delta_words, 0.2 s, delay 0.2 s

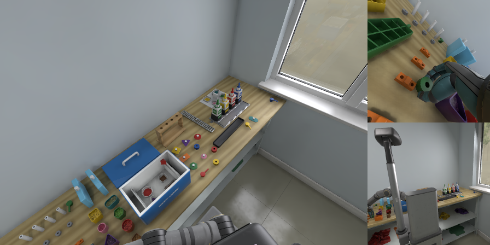R -489 1041 111, 0 100 0, -60 0 80, 31, tips 13 17 104, 20 62 105, 5 61 105. Base. Camera 1059, -5 74 67, 100 6 0

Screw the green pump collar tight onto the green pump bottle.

R right 11 up 74 away 27 ccw 3 close 15t501514497i500492499m500492498 B500500500
